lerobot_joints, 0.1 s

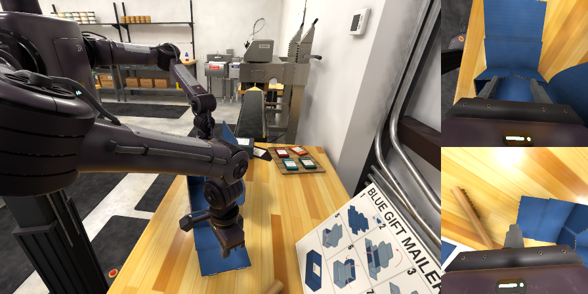R joints 83 53 -112 89 -61 -4 109, 482 -302 101, 3 2 -100, -30 95 1, 0. L joints 86 24 -119 86 -59 -2 63, 478 120 90, 0 0 -100, 100 1 0, 69. Torso joints 925. Base. Camera 414 -659 596, 14 88 -46, 99 -16 0
{"right_j1.pos": 83.0, "right_j2.pos": 52.6, "right_j3.pos": -111.7, "right_j4.pos": 89.4, "right_j5.pos": -60.8, "right_j6.pos": -4.3, "right_j7.pos": 108.9, "right_grip.pos": 0, "left_j1.pos": 85.9, "left_j2.pos": 24.4, "left_j3.pos": -118.6, "left_j4.pos": 86.5, "left_j5.pos": -59.4, "left_j6.pos": -2.3, "left_j7.pos": 63.2, "left_grip.pos": 63, "t1.pos": 924.6, "forward.pos": 0.0, "left.pos": 0.0, "turn_left.pos": 0.0}

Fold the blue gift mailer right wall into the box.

{"right_j1.pos": 76.4, "right_j2.pos": 47.1, "right_j3.pos": -110.8, "right_j4.pos": 79.8, "right_j5.pos": -58.4, "right_j6.pos": -5.3, "right_j7.pos": 117.6, "right_grip.pos": 0, "left_j1.pos": 85.4, "left_j2.pos": 24.3, "left_j3.pos": -118.8, "left_j4.pos": 85.9, "left_j5.pos": -59.1, "left_j6.pos": -2.0, "left_j7.pos": 62.8, "left_grip.pos": 63, "t1.pos": 924.3, "forward.pos": 0.1, "left.pos": 0.1, "turn_left.pos": 0.0}
